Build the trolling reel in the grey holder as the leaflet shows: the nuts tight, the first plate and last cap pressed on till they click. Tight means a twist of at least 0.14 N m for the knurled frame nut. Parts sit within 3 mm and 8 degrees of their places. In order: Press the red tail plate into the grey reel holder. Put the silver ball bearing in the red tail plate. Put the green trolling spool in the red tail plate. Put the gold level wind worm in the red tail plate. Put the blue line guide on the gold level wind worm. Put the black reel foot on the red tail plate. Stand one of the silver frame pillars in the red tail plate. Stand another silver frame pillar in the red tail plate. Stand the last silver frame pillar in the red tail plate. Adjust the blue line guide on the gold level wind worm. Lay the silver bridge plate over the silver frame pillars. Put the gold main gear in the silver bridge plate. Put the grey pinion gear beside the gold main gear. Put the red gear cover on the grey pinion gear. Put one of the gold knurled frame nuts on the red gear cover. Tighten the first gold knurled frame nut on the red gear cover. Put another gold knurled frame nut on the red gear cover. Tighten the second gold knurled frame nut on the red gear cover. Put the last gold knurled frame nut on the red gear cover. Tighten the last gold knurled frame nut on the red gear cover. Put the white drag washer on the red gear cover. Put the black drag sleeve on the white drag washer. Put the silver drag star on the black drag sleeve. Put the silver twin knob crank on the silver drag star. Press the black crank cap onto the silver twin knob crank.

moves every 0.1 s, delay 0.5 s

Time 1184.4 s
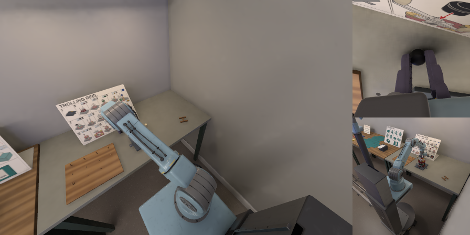C544 R393677390500600501540499592019e440584338

R523451489500505500500
R530455486500506500500
R534461483500506500500
R540468481499505499500
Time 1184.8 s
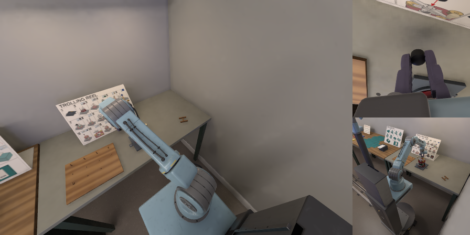C544 R395664390500600501542499591019e444573334

R544475479499505499500
R548482478500506500500e529465476
R548489477500505500500
R545500478499504499500
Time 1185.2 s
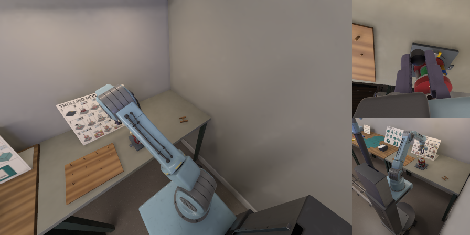C544 R406644384499600501549499587019e454554326

R539509482499504499500
R525514489
R513515494500501500500
R504509498
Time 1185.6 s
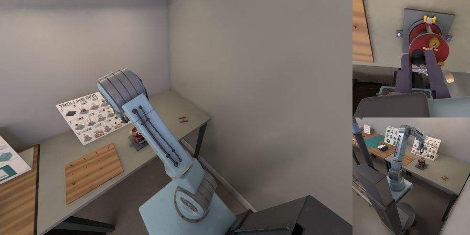C544 R425634375499600501556500583019e466539317

hold
R500500500
hold
R500501500
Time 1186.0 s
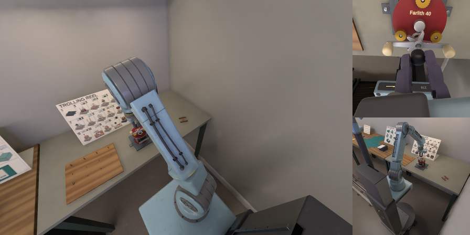C544 R438637368500600500560500580019e471535315

R500503500
R500507500
R500509500
R500509500
R500506500
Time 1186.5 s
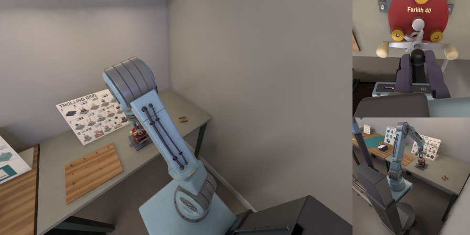C544 R439639368500600500560500580019e471535315

R500506500
R500503500
R500502500
hold
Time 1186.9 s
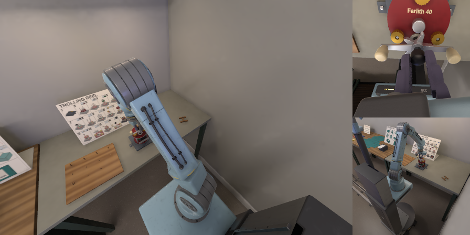C544 R439642368500600500560500580019e470536316

hold
R500504500
R500506500
R500509500
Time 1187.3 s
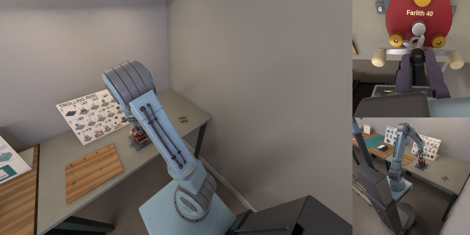C544 R439644368500600500560500580018e469537317

R500512500
R499513500
R499515500
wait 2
R500511500499500500500
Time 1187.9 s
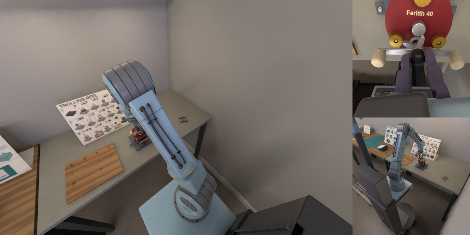C544 R439644368499600501560499580018e469537317

R500507500
R500504500
R500501500
R499499500
